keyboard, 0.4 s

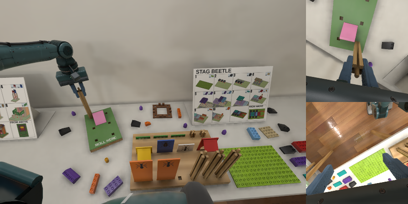R 439 302 44, 0 100 1, -96 -1 27, 110. L -342 391 502, 0 100 0, -89 0 -45, 19. Base. Camera 583, 0 66 75, 100 0 0

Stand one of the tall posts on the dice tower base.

L> f5 z14
